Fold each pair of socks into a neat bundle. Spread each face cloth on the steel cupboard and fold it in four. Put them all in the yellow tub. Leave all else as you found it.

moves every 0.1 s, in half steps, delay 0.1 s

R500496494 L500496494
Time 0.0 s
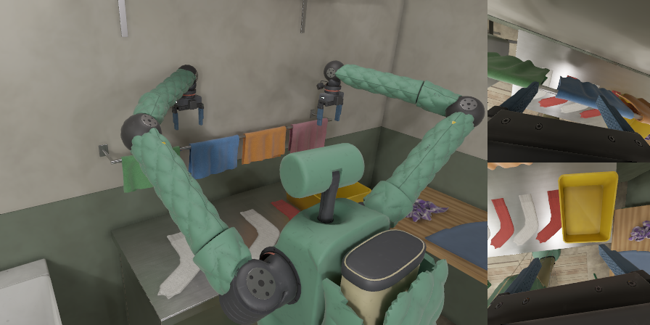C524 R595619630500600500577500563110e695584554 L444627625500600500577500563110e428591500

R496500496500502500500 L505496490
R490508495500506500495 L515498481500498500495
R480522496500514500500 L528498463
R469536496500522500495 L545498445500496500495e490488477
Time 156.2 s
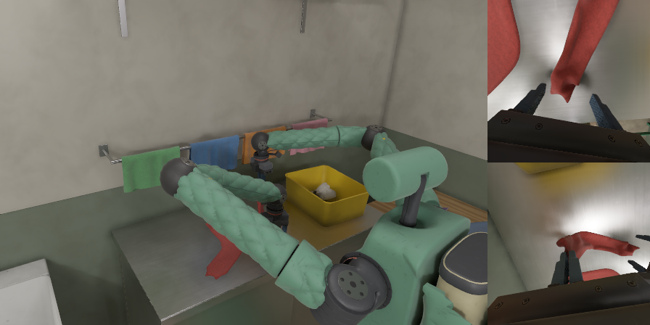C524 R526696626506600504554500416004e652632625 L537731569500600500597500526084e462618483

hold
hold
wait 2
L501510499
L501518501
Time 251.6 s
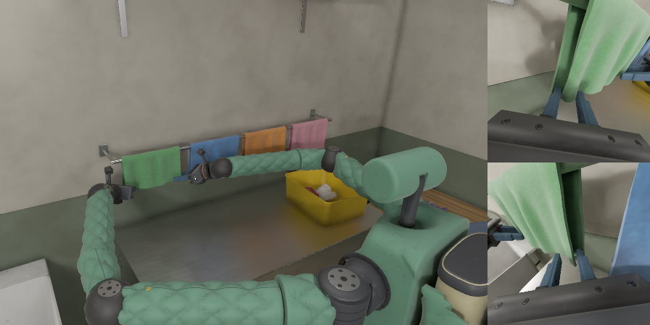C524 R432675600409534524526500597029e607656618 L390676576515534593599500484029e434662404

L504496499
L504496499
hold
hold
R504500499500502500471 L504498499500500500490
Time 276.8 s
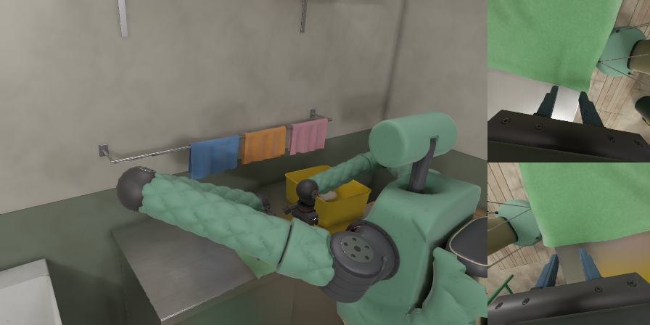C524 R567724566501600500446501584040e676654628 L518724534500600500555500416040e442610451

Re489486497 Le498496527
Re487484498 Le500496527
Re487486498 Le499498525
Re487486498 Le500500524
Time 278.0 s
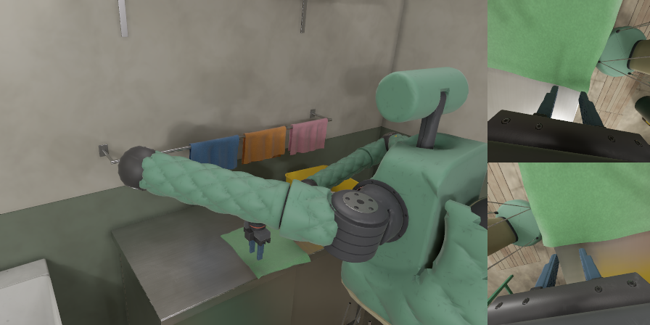C524 R567724566501600499446501584040e675640626 L518724534500600500555500416040e441599460

Re483482497 Le505498523
Re483486497 L502500496e505500520
Re485488498 L502500496e505500517
Re485490498 Le505502517
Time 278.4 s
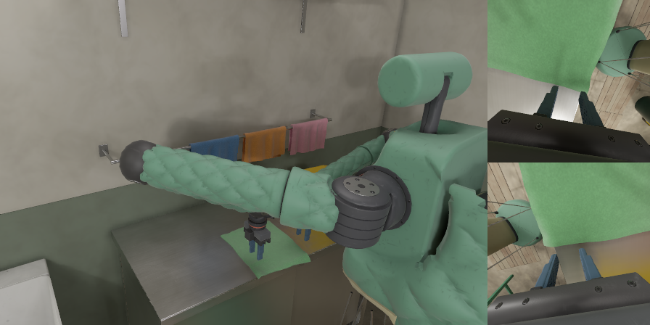C524 R567723566500600500446501584040e674636626 L518724534500600500555500416040e442597462

Re485492498 Le505502517
Re485492498 L502500496e505504517
R500500497e485494498 Le505504514
Re483494499
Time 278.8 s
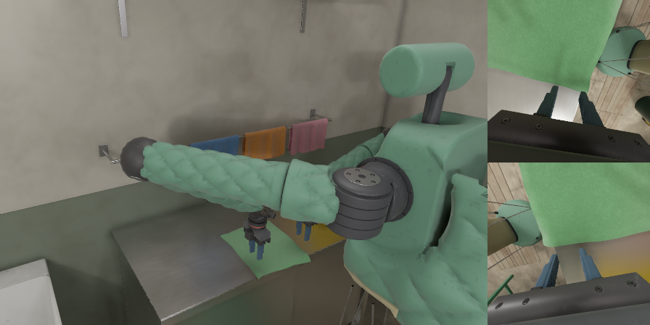C524 R567723566500600499446501584040e674633625 L518723534500600500555500416040e442595463

hold
Re483498499 Le504506513
hold
hold
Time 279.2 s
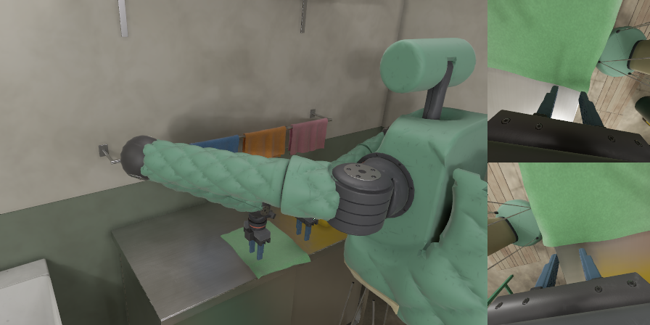C524 R567723566500600500446501584040e674632625 L518723534500600500555500416040e442595464

R502502496
hold
hold
hold
R502500490503500503500 L505500493503500503500e500520503
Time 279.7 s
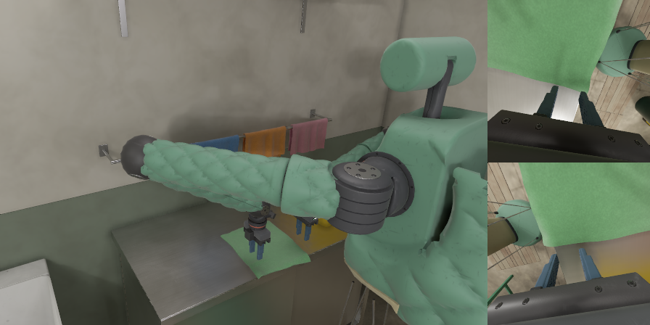C524 R567723566500600500446501584040e673632625 L518723534500600500555500416040e442594464

R505502485507500505500 L506502489507502505500e496536487
R509504475512500508500 L508506479512502508500e491554473
R513506467518500511500 L508508473518500511500e490564463
R514510462522498512500 L511512468519500512500e490572457
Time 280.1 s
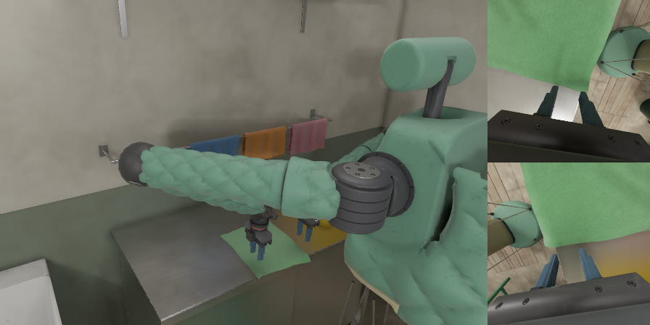C524 R569724563496600506446493584040e674634624 L519724532496600506554508416040e440603457

R513512464522498512500 L511512471521500514500e494560467
R514518465524500514500 L511518471523500516500
R513520469525500515500 L512518475526500517500
R511522471526500517500 L514522474525500515500
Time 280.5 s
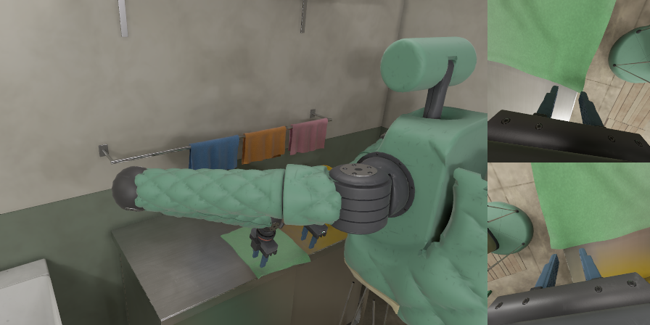C524 R571726556485596522448473581040e671642622 L521726526485596522552527419040e439615449

R510522472526500517500 L512524475525500515500
R511528474526500517500 L509528478526502517500e507568472
R508532479525500515500 L509530481526502517500e509580459
R506536480525500515500 L508534482526500517500e513576467
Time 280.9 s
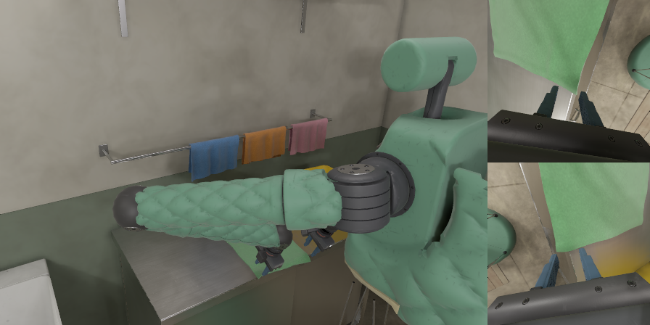C524 R573731551474588539452453574040e668652618 L523731522475588539548547426040e440630442

R503534486525500515500 L506532486525500515500
R497530500518500511500e479516495 L500528500518500511500
R491522517 L492522515
R491514519503500500500 L489514518
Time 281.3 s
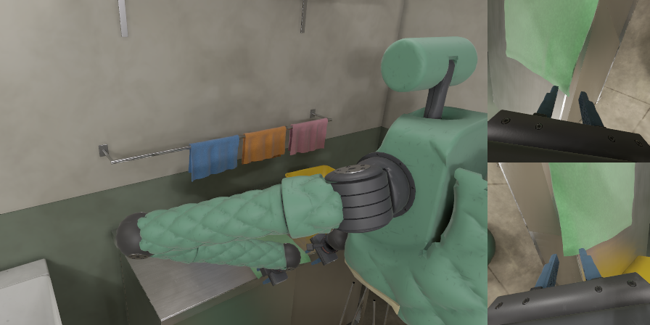C524 R573737550467579551457439567040e665658616 L523737521467579552543561434040e442639439

R492508512 L494506514
R497502506 L497502506
R500500500 L500502500501500501500
hold
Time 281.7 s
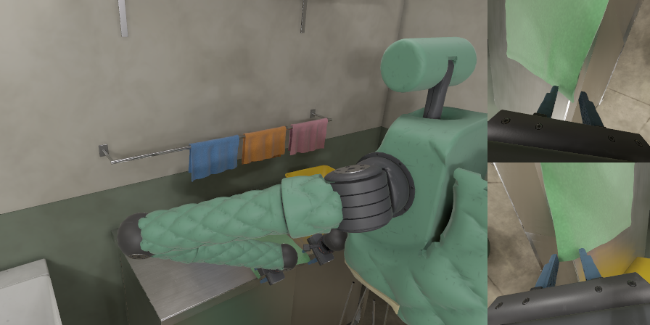C524 R571739553467579552457438566040e665657616 L521738524467579552543561434040e442639440

hold
hold
hold
R501504499 L504502499
R504504499 L504502499
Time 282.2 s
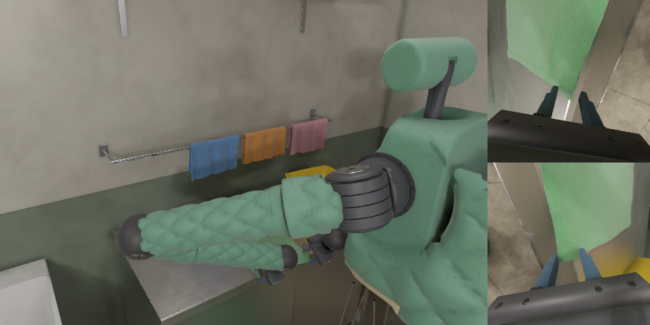C524 R571738553467579552457438566040e665657616 L521738523467579552543562434040e442639440

hold
hold
hold
R502508496 L501504499
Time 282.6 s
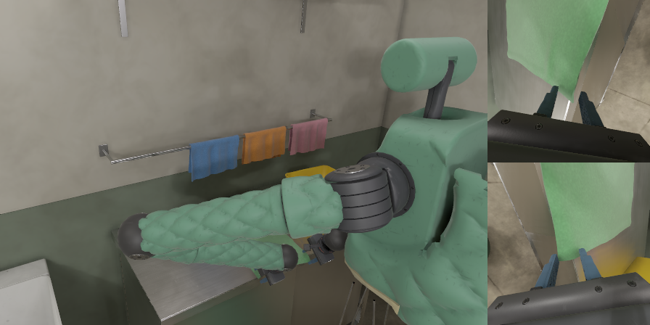C524 R572739553467579552457438566040e665657616 L521738524467579552543562434040e442639440

R502514496500498500488 L501504499500500500488
L501504499
R503504497500500500476 L501502499500500500480
R503500497
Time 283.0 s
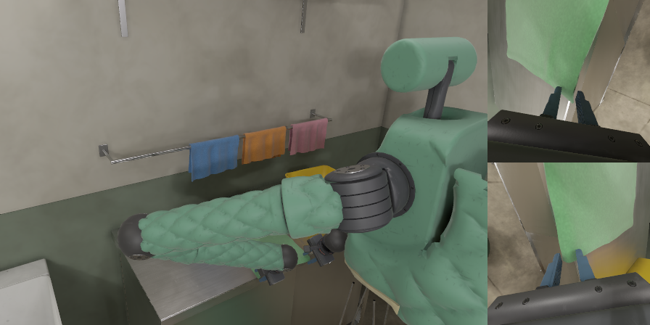C524 R571740553467579552457439566018e666658615 L521739524467579552543562434018e442639440

R503498497500500500492 L501502499499500501492
R501498499501500501492 L501502499499500501492
R500498497501500501495 L503500500500500500495
R502500496500500500500
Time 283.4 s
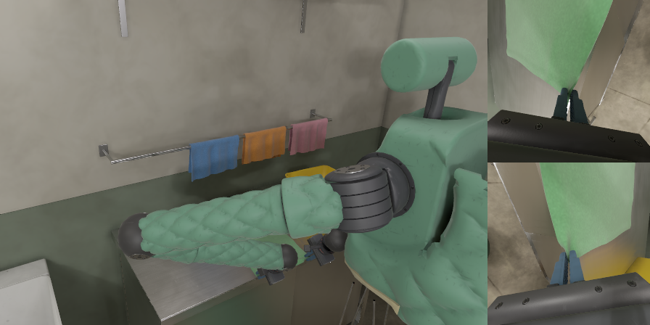C524 R571739553466578552457438566004e666658615 L521738524467579552543562434003e442639440

R503500497 L503502497
hold
hold
hold
R500496500 L500496500
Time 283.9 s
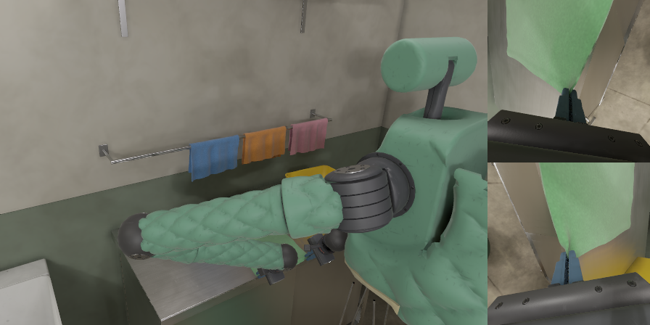C524 R572739553466579552457438566004e666657616 L521738524467579552543562434003e442639440

R498488504499500499500 L498488504e498480515
R495474510497500497500 L495478510497500500500
R492466515497500497500e498462518 L494472517494500497500
R489460518494500497500e498452521 L491464522493500495500
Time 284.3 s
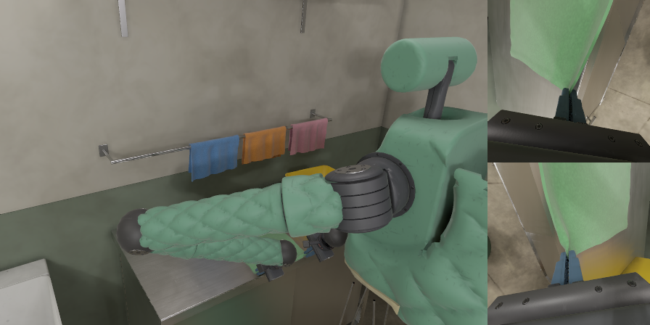C524 R570734555468580551457440567004e666653617 L520734526467580550543560433003e441635441

R488460522492500494500 L489462524492502494500
R488464522490500493500 L488464525489502494500
R486464524488500492500 L488466525488500492500
R488466525486500491500 L488464528488500492500
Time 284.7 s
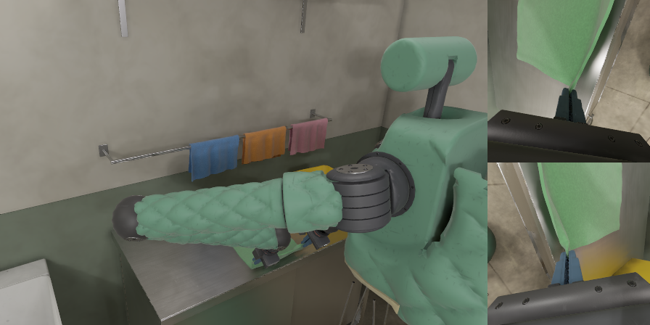C524 R567726561471585545454447571004e668645621 L517726532472585544546553428003e439625443

R486466526488498492500 L486466529488500492500e495444527
R486470526488498492500 L485472531488500492500
R486472529485500489500 L483472532485500492500
R486476529481500488500 L483474532482500489500
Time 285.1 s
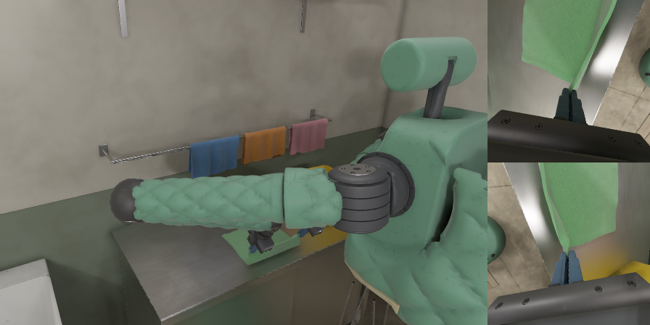C524 R564719566476590537451456575004e670638623 L513720538476589538548545425002e438617446

R483478529479500486500e494454514 L486476532479500486500
R482476530479500486500 L485476533476500486500
R483476529478500485500 L483478532476500486500
R485480531477500484500 L482478533476500486500
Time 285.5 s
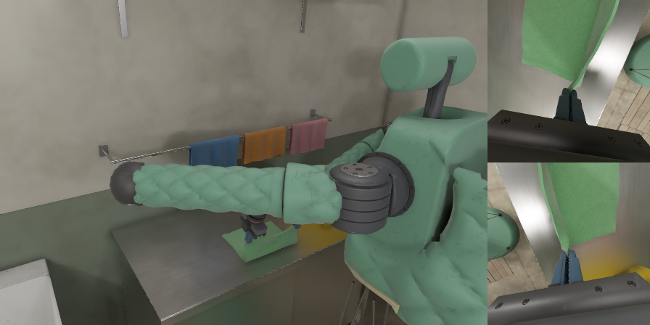C524 R560714573485596524448472580004e671629626 L509714546484596524552528419002e438607450

R483482532476500486500 L482482533476500486500
R485488531476500486500 L483488535476500486500
R482492533477500484500 L482492536477500484500e516494550
R480500532478500485500 L482500536477500484500
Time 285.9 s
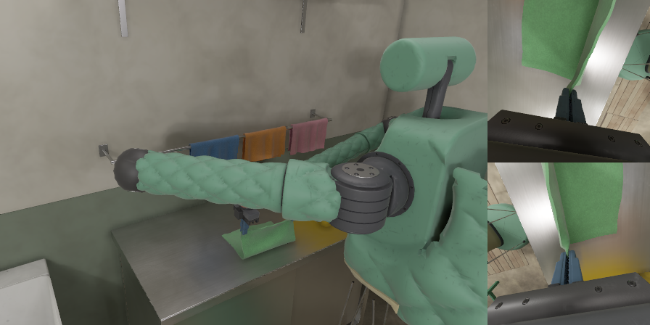C524 R557711581496600507446492583004e672623627 L505711554495600507554508416002e440600456

R480506532478500488500 L480508537479500486500
R482514533479500486500 L480516535478500488500
R482518533479500486500 L482518533478500488500
R483522532479500486500 L482522533481500488500
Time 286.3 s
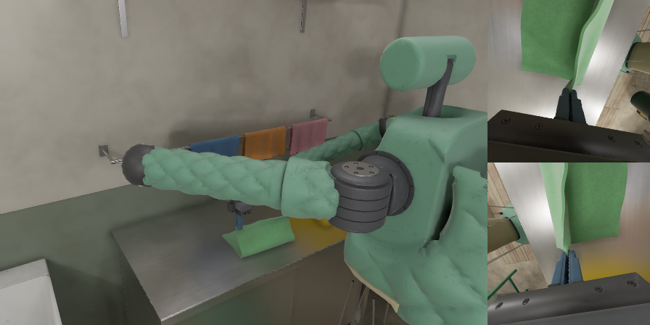C524 R552713589507599489446513583004e667622627 L500713563507599488553486417002e443601466

R483524529481500488500 L483524532483500488500
R483526529482500487500e439526496 L482526530482500489500
R485526528483500488500e436526496 L483526532482500489500e540550569
R483528529486500491500e437530493 L483528532486500491500e540550569
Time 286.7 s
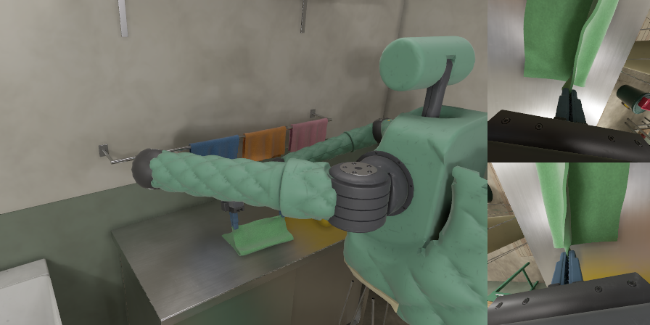C524 R548718596516596475448530580004e661625627 L496718570516596475552471419002e447607475

R483532529492500494500e440534491 L482530530490500495500
R485534528493500495500e438536489 L482534530492500497500
R485534525493500495500e437538488 L482534530493500495500
R488536525495500494500e437536488 L486536526493500495500
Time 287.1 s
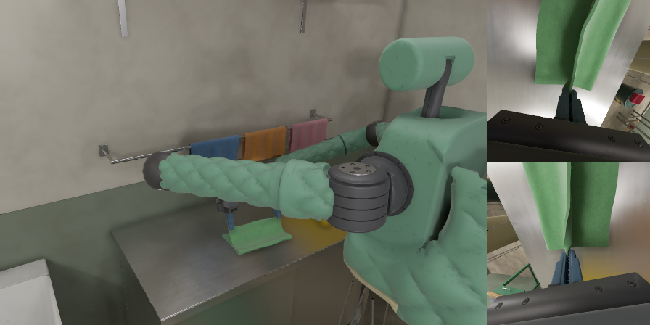C524 R544725603520593469449537578004e655629626 L492725578520593469550463422002e452613482

R488534522496500496500 L485534522494500497500
R489526515497500497500 L489526515496500498500
R494518508497500497500 L493518507
R496508501 L497508503
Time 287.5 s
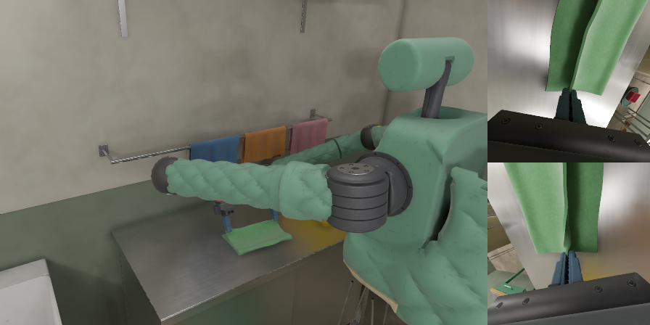C524 R542730607522592467450540577004e652631625 L490730582522592466550460423002e455618486

L499502499500500500500
R500500497500500500500
hold
hold
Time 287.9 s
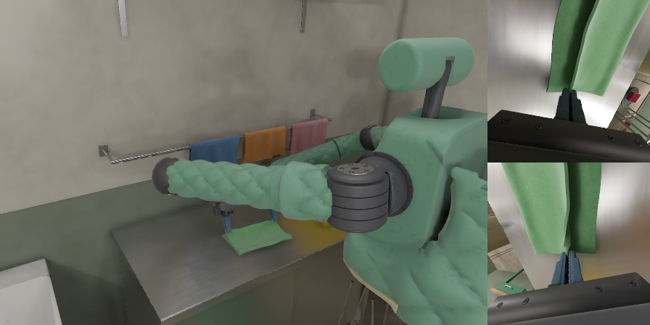C524 R542731607522591466450540577004e651632625 L490731582522592466550460423002e455619487

hold
R499500496
hold
R499500496
hold
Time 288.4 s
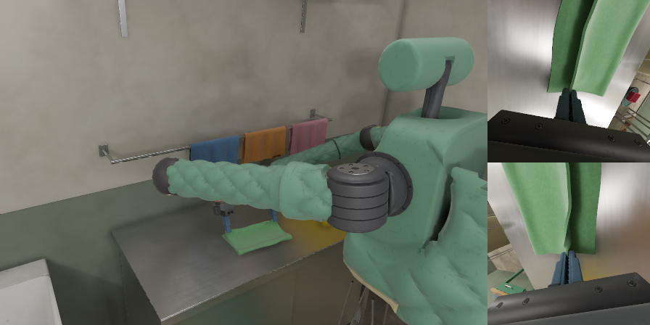C524 R542731607522591466450541577004e651632625 L490731582522592466550460423002e455619487

hold
R500500497
R499504501 L499506501499500499500
R497510506497500497500 L494512505496500498500
R494516508494500497500 L493518510496500498500
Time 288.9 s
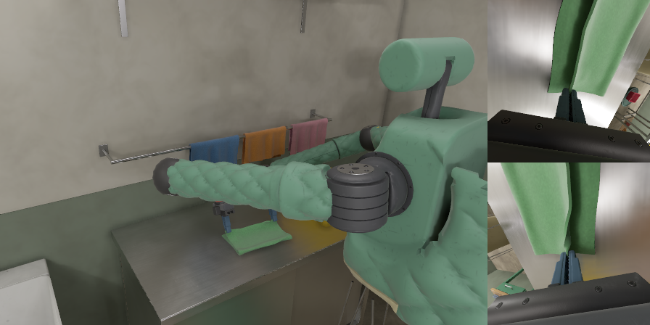C524 R542731608522591466450541577004e651632625 L490731582522591466549459423002e456619487

R494518511 L491518511496500498500
R495518513497500497500 L490518510496500498500
R494516511496500496500 L493516510496500498500
R494512508497500497514 L493512507497500497516
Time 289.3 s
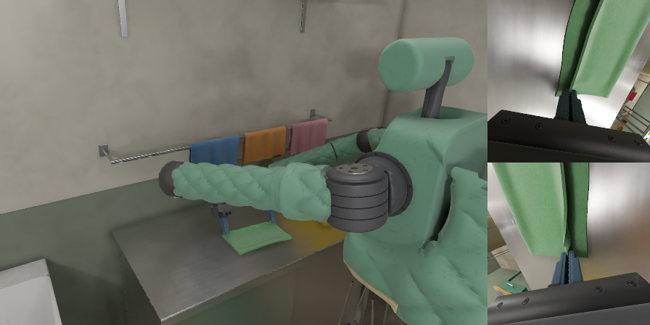C524 R540736611525589462451545575004e647635623 L487736586524589462549455425002e459624492

R494504505 L494504505499500499500
R497498503 L496500501
hold
hold
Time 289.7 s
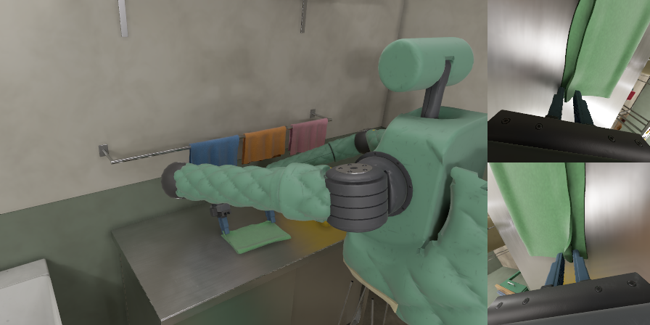C524 R539736612525589462451545575018e646636623 L487736587525589462548454425018e460625492

hold
R495498507 L494500505
R489494515500500500506 L490494512501500501505
R484480523504500502500e445502491 L488480517504500504500e538516544
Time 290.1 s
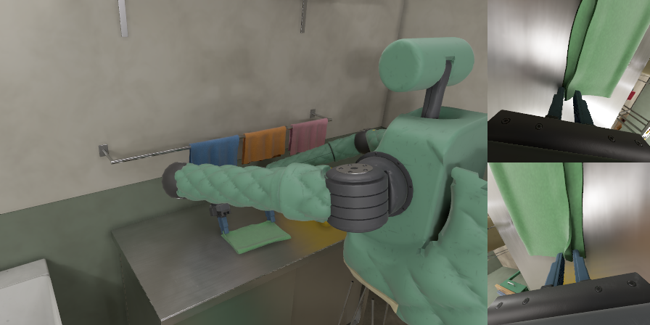C524 R538735614525589462451546575019e645636623 L486735588525589462548455425018e461625493

R481466526510500505500 L487466518508500506500e530502538
R484452521515498511500 L491454514514496509500e515492522
R493454510517492512504 L496452504517492512505e504490507
R493464501511480512500 L502464493514482512500e503498503
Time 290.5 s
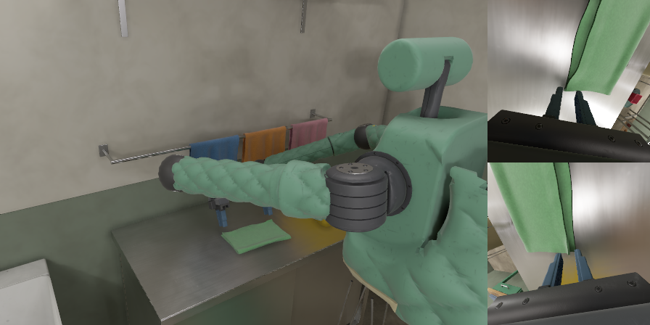C524 R535727619520594471447535577028e647629625 L484727591520593470553464423028e457616491

R487478495505470512500 L505476485510470510500
R483488494504468510500 L508488476507466510500
R481490491504466510503 L511490471507466510503
R476490486504464510500 L516492464507464510500
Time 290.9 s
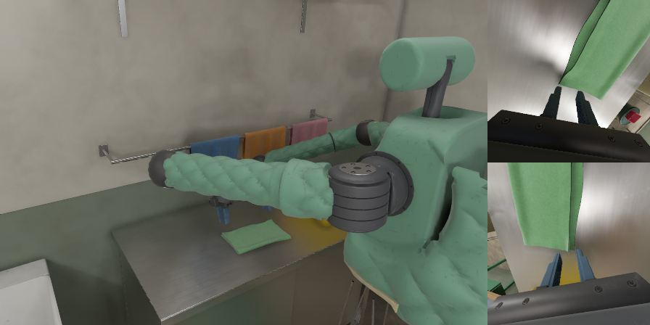C524 R532723618518596478428528563031e645626626 L486723587518597481572474436031e452611483

R477492484504466510500 L519492458505464509500e495504491
R474494481504466510500e442516488 L522492456505466509500
R474494481502466511504e440514488 L521492458507466510503
R471496480502466511500e440512488 L520498460507466510500
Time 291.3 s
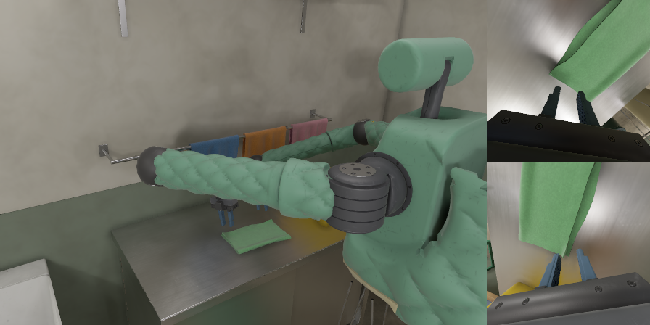C524 R527721615515597484414521546035e643626625 L489721580515598488586481453034e448606477

R471500480502466509500 L520500465505466509500
R468500478502466509500 L518502470504464507500
R467500476501466507500 L518500472504464507500
R464502473501464507500 L518502472504464507500
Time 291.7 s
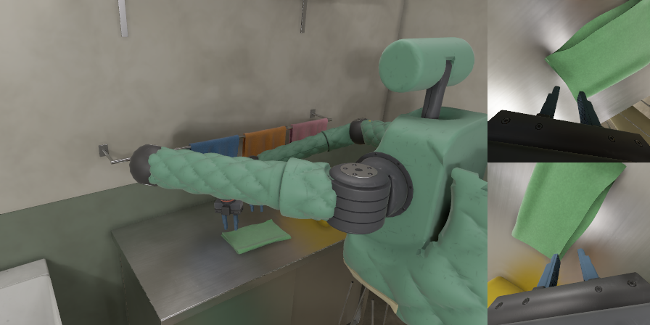C524 R521721611512599488404515523035e638625625 L493721573511599496597488477034e445603471

R460502469500464508500 L519500474503464506500
R457502466500464508500 L521502475503464506500e507514513
R453502464501464507505 L522502477504464507506
R450502464501466507500 L522504477504466507500
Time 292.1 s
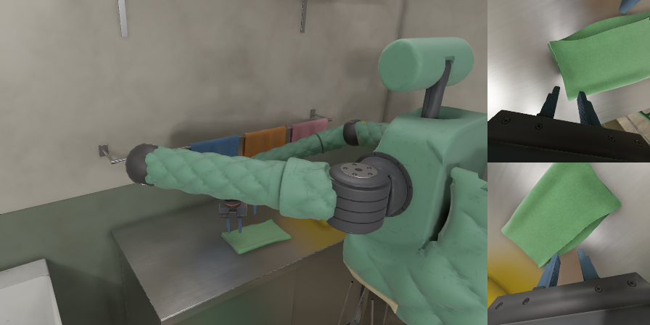C524 R512721604510599491401509496035e631626623 L497721568506600501600494503034e444601468

R449506460500466506500e418524470 L522506477503464506500
R449506460500466506500e416522468 L522506480503464506500
R446504457500466508500e421524467 L522508480503466506500
R448506458500468508500e425526466 L522508482503468506500
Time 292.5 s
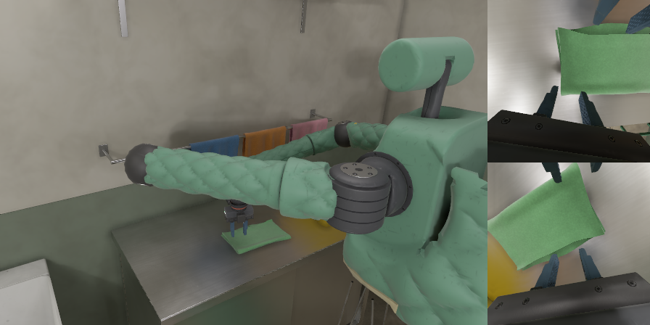C524 R501722596507599493404505471040e620626620 L501722564501600504596498529040e443601467

R453508461501472507500 L520508484503472506500
R464506470501478504500 L517506489503478506500
R480504481500486503500 L512504492501486504500
R493502493 L507502496
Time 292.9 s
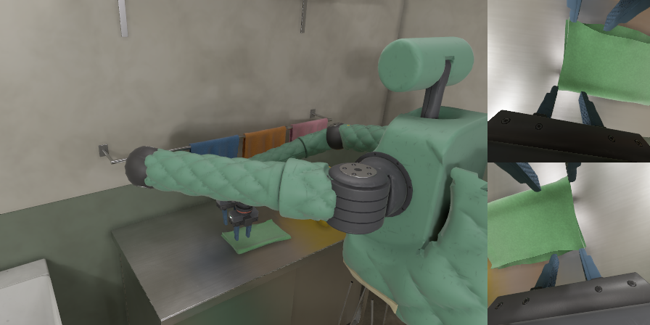C524 R491723589504600494412501453040e610628615 L505723561496600506588500547040e444603468

hold
hold
hold
hold
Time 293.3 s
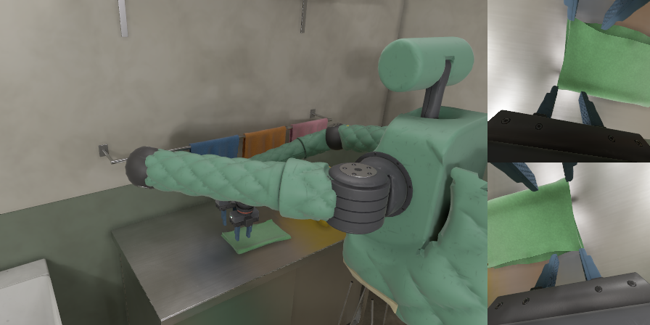C524 R491724589504600494412501453040e610628615 L505723561496600506588501548040e444603468

hold
R504498499
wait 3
R501508499 L504508499
R500516497500500500494 L503518497500500500494
